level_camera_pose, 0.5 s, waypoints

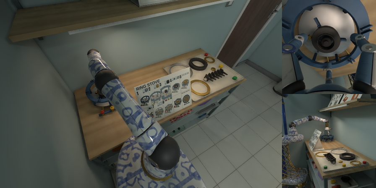R -282 675 622, -1 100 0, 88 0 -48, 122, tips 0 -69 147, 60 34 147, -60 35 147. Base. Camera 1600, 0 79 61, 100 0 0
R430669405499600500588500452122t500500500i500500500m500500500 B500500500

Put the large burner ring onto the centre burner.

R454665417500600500599500511122t500499500
